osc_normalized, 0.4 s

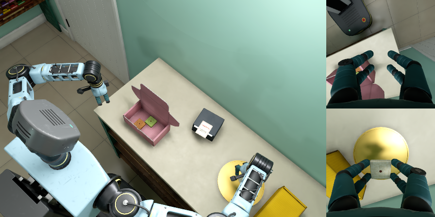R 482 -504 108, 1 -1 -100, 56 83 0, 44, tips 18 -30 131, 19 30 131, -19 30 131, -19 -30 131. L 382 233 150, 0 -1 -100, 50 86 -1, 29, tips 19 22 131, 19 -23 131, -19 -23 131, -19 23 131. Base. Camera 54 -388 1270, 37 28 -89, 62 -79 1

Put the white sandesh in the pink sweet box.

[-0.122, 0.569, 0.013, 0.003, 0.010, 0.133, 0.49, 0.000, 0.000, 0.000, 0.000, 0.000, 0.000, 0.000, 0.000, 0.000, 0.000, 0.000, 0.000, 0.000, 0.000, 0.000, 0.000, 0.000, 0.000, 0.47, 0.000, 0.000, 0.000, 0.000, 0.000, 0.000, 0.000, 0.000, 0.000, 0.000, 0.000, 0.000, 0.000, 0.000, 0.000]
